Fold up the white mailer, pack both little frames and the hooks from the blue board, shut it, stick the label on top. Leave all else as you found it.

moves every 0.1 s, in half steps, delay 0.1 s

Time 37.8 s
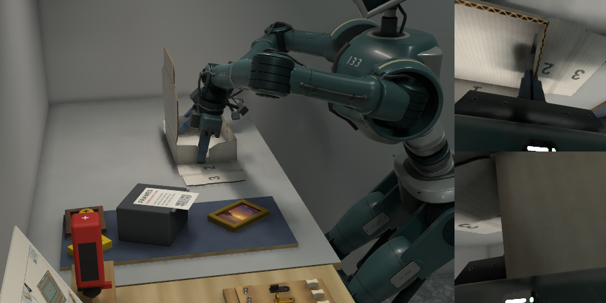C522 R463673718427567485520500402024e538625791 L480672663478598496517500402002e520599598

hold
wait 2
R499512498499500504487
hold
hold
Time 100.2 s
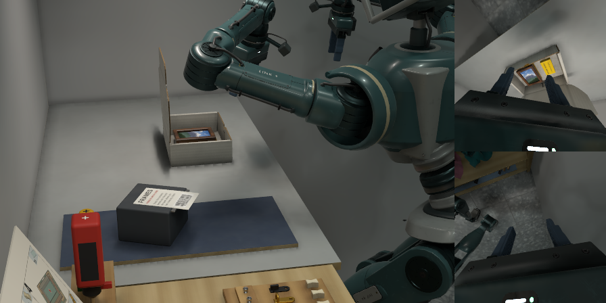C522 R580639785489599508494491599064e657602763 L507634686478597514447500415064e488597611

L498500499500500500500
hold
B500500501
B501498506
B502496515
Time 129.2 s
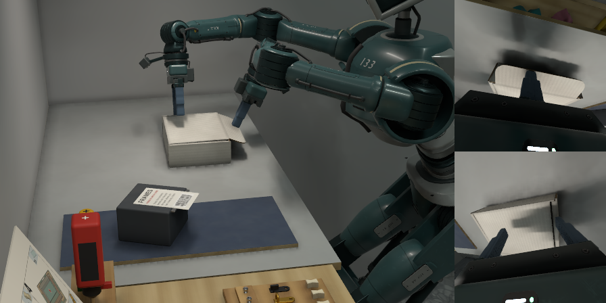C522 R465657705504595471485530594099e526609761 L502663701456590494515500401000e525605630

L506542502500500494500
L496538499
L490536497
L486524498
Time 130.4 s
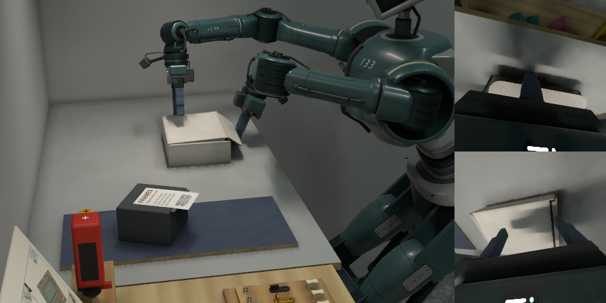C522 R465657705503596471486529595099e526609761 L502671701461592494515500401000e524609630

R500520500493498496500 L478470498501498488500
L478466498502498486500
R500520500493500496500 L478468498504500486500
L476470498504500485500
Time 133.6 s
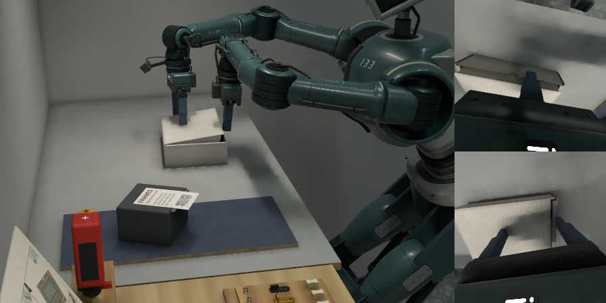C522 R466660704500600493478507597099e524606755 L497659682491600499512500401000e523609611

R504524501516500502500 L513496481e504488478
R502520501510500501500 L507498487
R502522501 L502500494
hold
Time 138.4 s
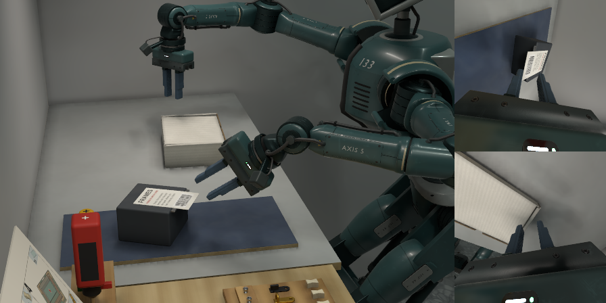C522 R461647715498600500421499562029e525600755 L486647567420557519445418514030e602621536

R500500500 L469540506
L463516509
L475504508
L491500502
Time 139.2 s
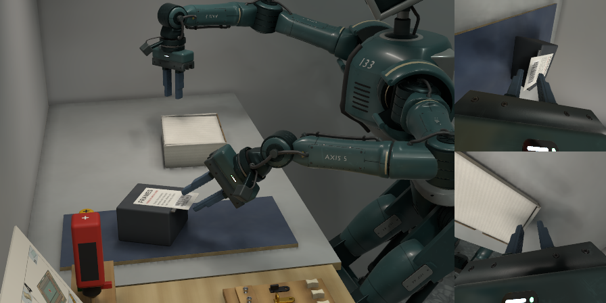C522 R461647715498600500421499562029e525600755 L479653568420557520445418514024e595621536

hold
L500500500498500499486
hold
hold
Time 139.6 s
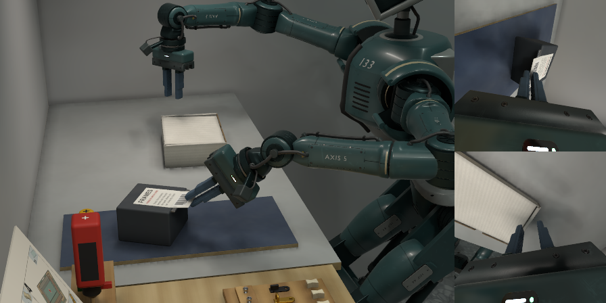C522 R461647715498600500421499562029e525600755 L479653568420557520445418514005e595621536

L500506500501500498500
hold
L502510501
L502506501
L504488499
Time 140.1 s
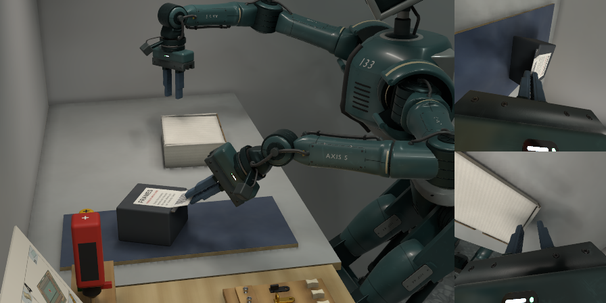C522 R462647715498600500421499562029e525600755 L479652568420556520446417514003e595621536

L509466498
L522444495
L526420494
L524418494
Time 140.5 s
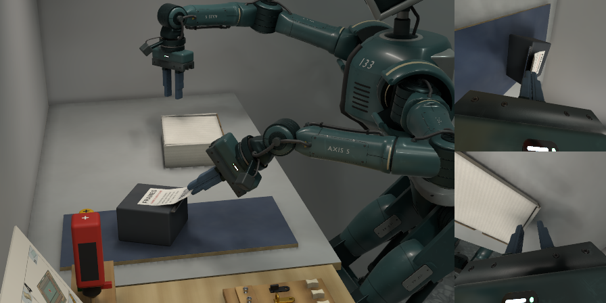C522 R461647715498600500421499562029e525600755 L481645568420557520445418514000e597620536

L522424495
L514454495
L504484499
hold
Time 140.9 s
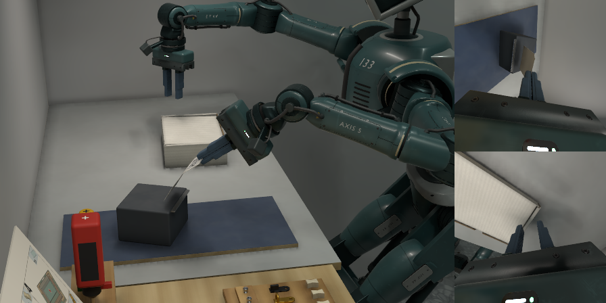C522 R462647715498600500421499562029e525600755 L486630567420557520444418514000e599620536

hold
L496502548500496500500
L491504597500492500500
L489504621500490500500
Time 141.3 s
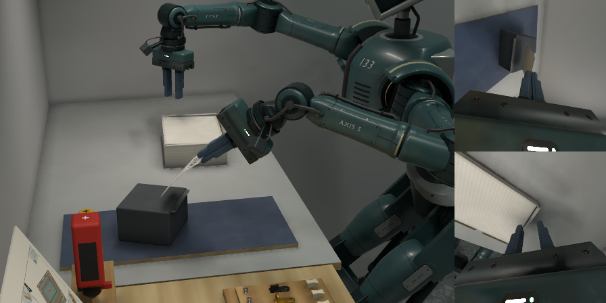C522 R462647715498600500421499562029e525600755 L485630570420557519444418513000e597619536

L491504620500490500500
L492502616500490500500
L490502615501490498500e403476524
L490504615501490498500e395468537
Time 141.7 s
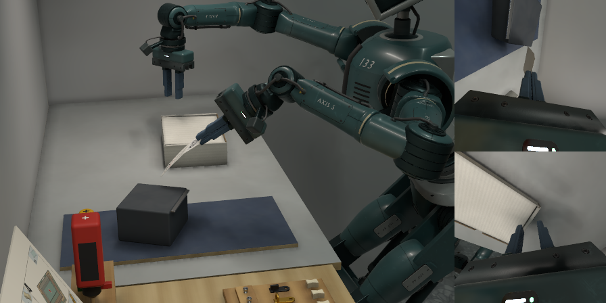C522 R461647715498600500421499562029e525600755 L483631596419557513444418510000e581616539

L490504617500490500500
L492504616502490501500
L492504618502490501500
L490502615500490500500
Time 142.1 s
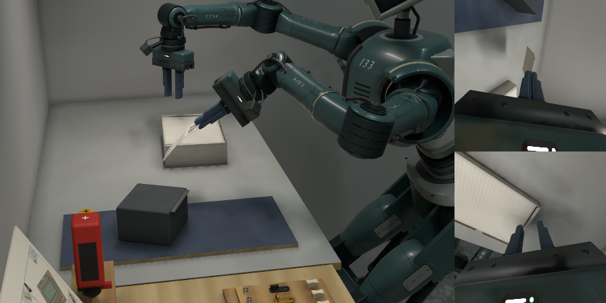C522 R461647715498600500421499562029e525600755 L481632621418557507443418505000e557610550

L490502615500490500500e404472605
L492504618500490500500e414474614
L492504618500490500500e426478623
L490504617500490500500
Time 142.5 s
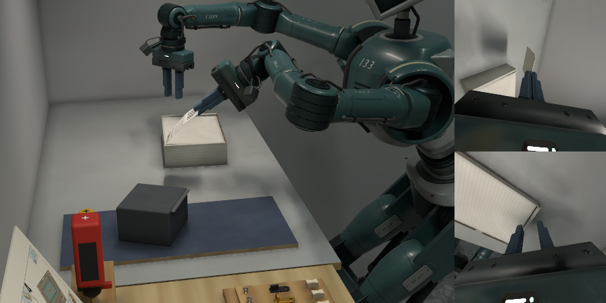C522 R461647715498600500421499562029e525600755 L479632646418557500443418500000e536605572

L490502615500492500500
L492502618500492500500
L492506616500492500500
L496520602500492500500
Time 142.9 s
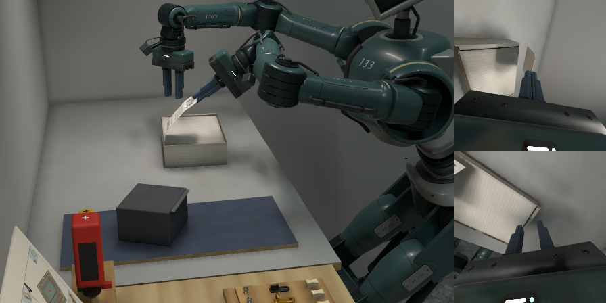C522 R461647715498600500421499562029e525600755 L477633671418557494443418496000e525603600

L500536579500494500500e495512590
L509552546
R502500492 L516560517502500501500
R507502458 L522562502
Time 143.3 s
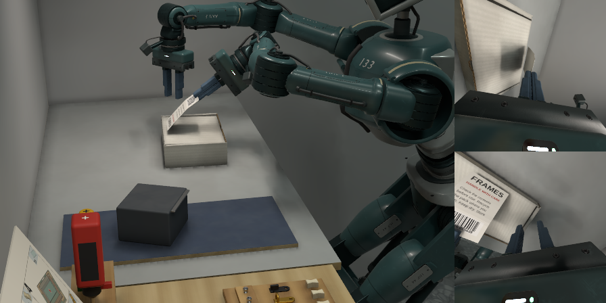C522 R461647715498600500421499562029e525600755 L477640689419557490443418494000e523605619

R513502421 L527556501
R516502401 L522552502
R517506405 L516546502
R512534429 L510530501
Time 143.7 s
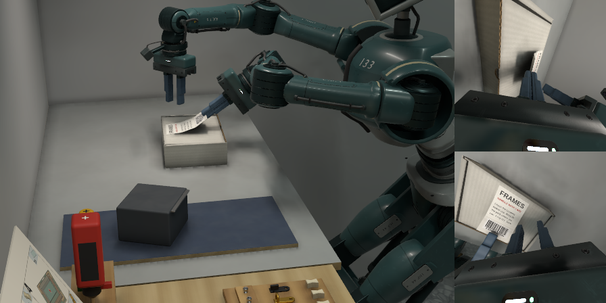C522 R464647700498600500421498562029e523600747 L482652689418557490443418493000e522612620

R508560453
R504570478
R500562494
R498536499
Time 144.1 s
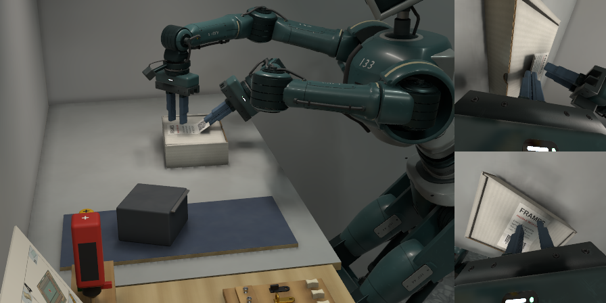C522 R465658689498600500421498562029e521604741 L483656689418557490444418493000e522614621

hold
hold
L499500502499500498514
L504498501
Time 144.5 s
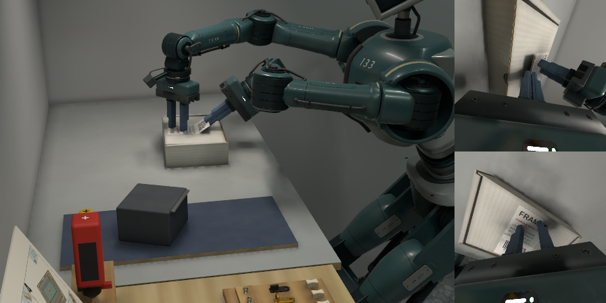C522 R465661689497600500422498562029e520606741 L483656689418556490444417493000e522614621

L518492503501500498500
L536482503501500498539e501486502
R499514502500500500500 L554462491500500500500e504470501
R499516502501500502500 L557448473e508436484
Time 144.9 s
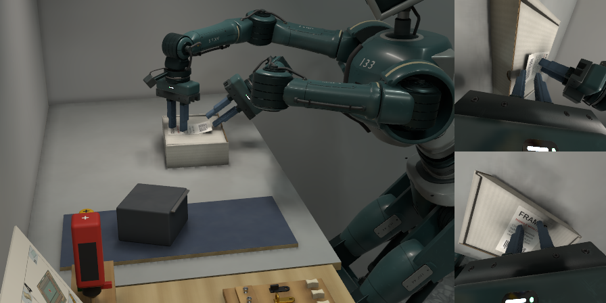C522 R465661689497600500422498562028e520606741 L487654690419557490443418493023e522613621

R499516502501500498500 L537448439e515414450
R499512502498500493500 L513458410e516430413
R499498502499500496500 L500464397e517462395
R506484502500500500500 L499464394e523476388
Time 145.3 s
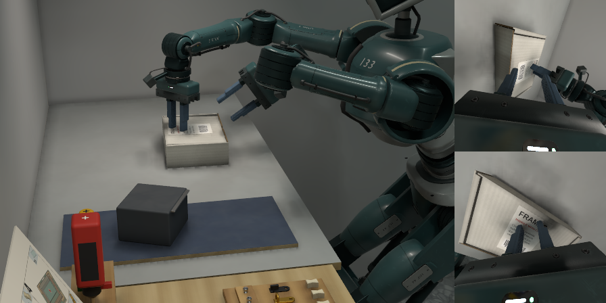C522 R465661689498600499422499562029e520606741 L496644678418557491444418493050e525599611

R536482505 L501462395e532482386
R561492510 L501464401e538486394
R547516508501500502500 L499478440
R518530503503500503500 L499492479
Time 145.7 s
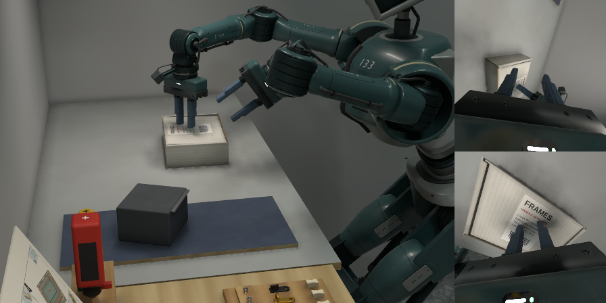C522 R472659690498600499422499562029e522604747 L496636656418557491443418493050e531595587

R502526501501500498500
R500512500495500495500
R499496502497500495500
R506482502502500501500
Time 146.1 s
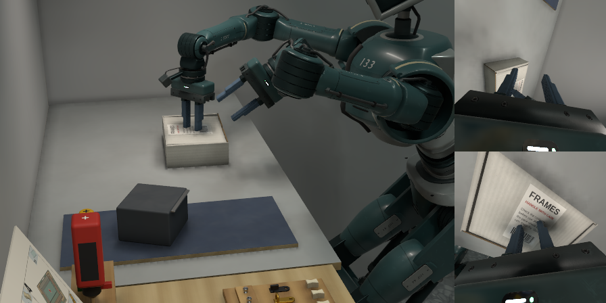C522 R475661690498600499422499562029e522605749 L496635653418557490443418493050e532594585

R536482505
R562496508e517484539
R547518508502500501500e511494528 L500500500
R518530503
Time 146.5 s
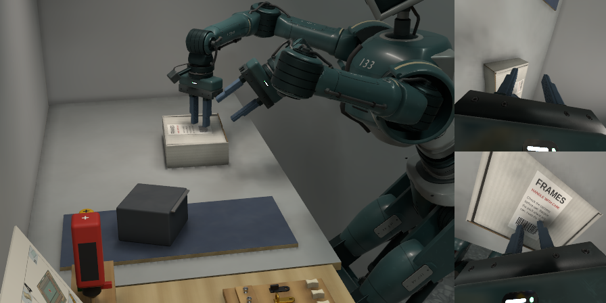C522 R482659691497600500422498562029e524602754 L496635653419557490443418493050e532594585

R502524499499500498500
R498514499495500495500
hold
hold
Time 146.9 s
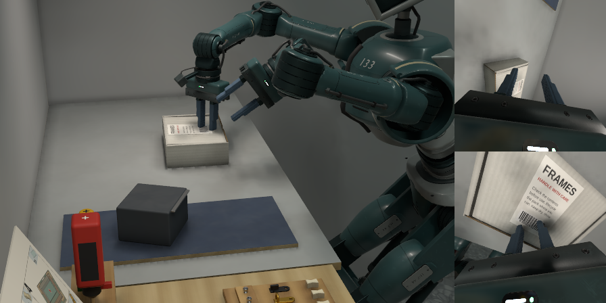C522 R484661692498600499422499562028e525603755 L496635653418557490443418493050e532594585

R498514499499500498500
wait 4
L496502499
hold
hold
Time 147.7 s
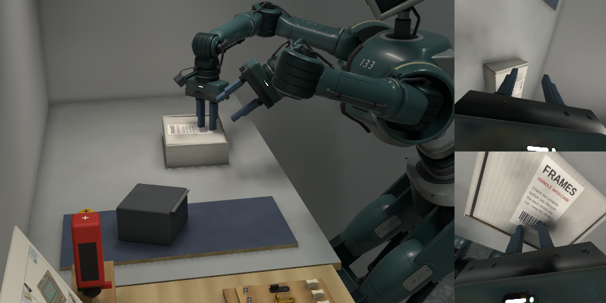C522 R484661692498600499422500562028e525603755 L496635653418557490443418493050e532594584

hold
R498496499500500500500
R490478499502500501500
R454476494
R416488488 L500498500
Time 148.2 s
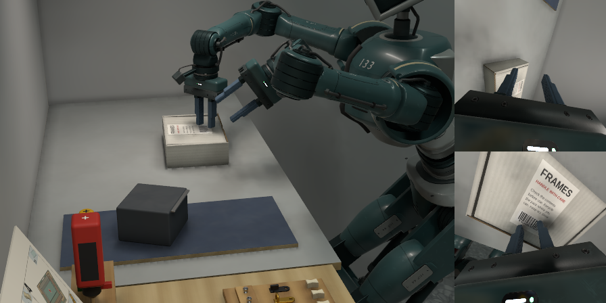C522 R482659691498600500422499562029e525602755 L496635653419557490443418493050e532595584

R396502485
R400504486
R440518491501500504500
R478530496503500505500
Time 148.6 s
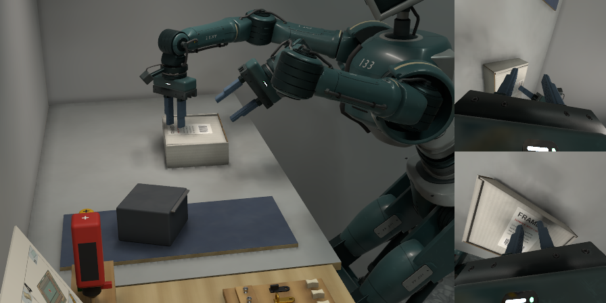C522 R462659689499600500422499562029e520605740 L495635653419557490443418493050e532594584

R496524501
R498516499501500502500
hold
hold
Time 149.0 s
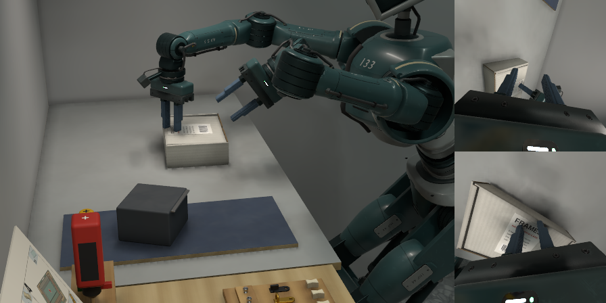C522 R461661689496600501422497562029e520606737 L496635653418557490443418493050e532594584

hold
R501470504502500501531
R505430514
R520418540
R539442572
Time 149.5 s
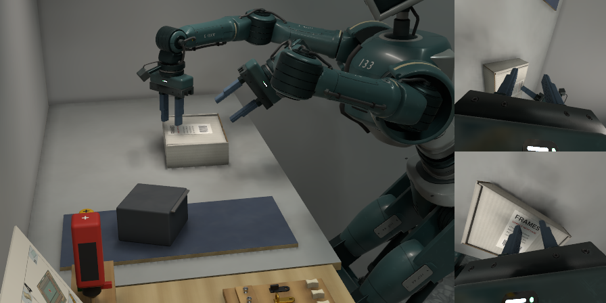C522 R462654690497600501422496562042e520603738 L495635653419557490443418493050e532595584

R546462593e537472605
R550470594
R552474594
R551474596
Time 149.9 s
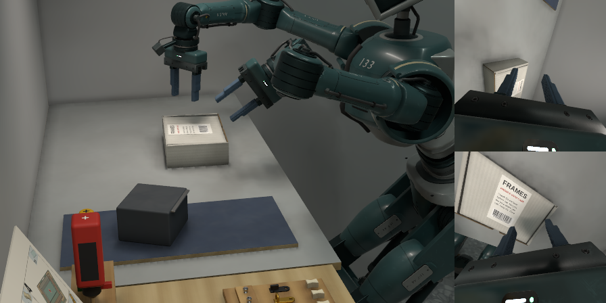C522 R471644707496600501422496562060e528597758 L495635653419557490443418493050e532594584

R549474596
R550474594
R547476589
R543478581
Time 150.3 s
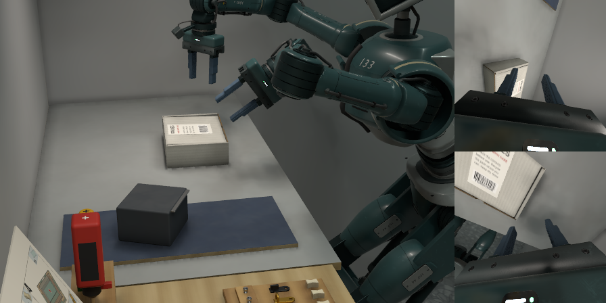C522 R482638728496600501422496562060e539597776 L495635653419557490443418493050e532594584

R527486555
R512494526
R504498507
hold
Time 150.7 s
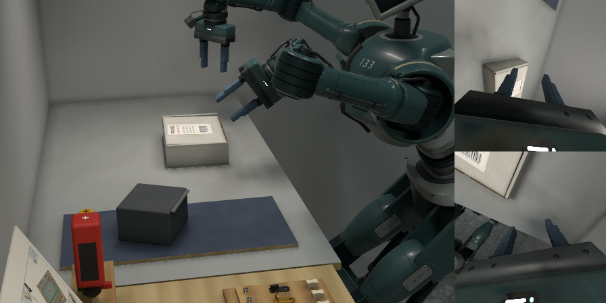C522 R489635740496600501422496562060e547598785 L496635653419557490443418493050e532594584

hold
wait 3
L502500501
hold
hold
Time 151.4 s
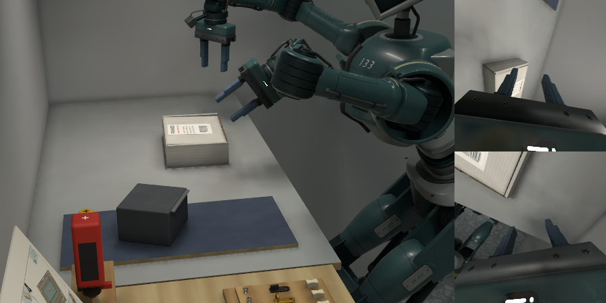C522 R489635740496600501422497562060e547598785 L496635653419557490443418493050e532594584

hold
hold
hold
hold
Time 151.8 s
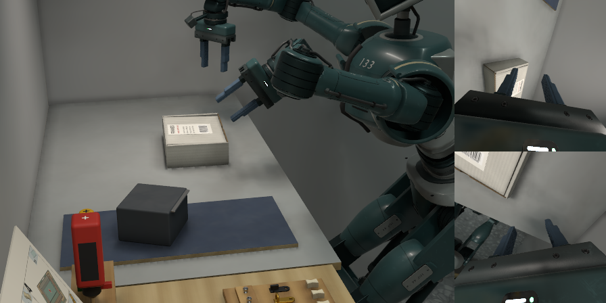C522 R489635740496600501422497562060e547598785 L496635653419557490443418493050e532594584

hold
hold
hold
hold
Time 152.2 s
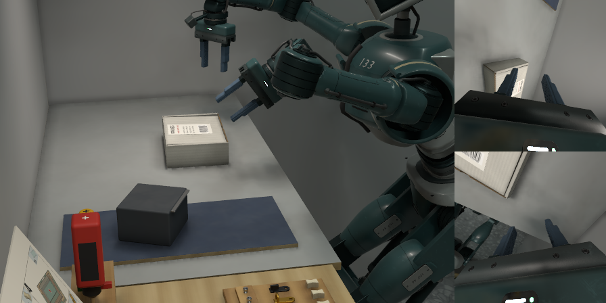C522 R489635740496600501422497562060e547598785 L496635653419557490443418493050e532594584

done
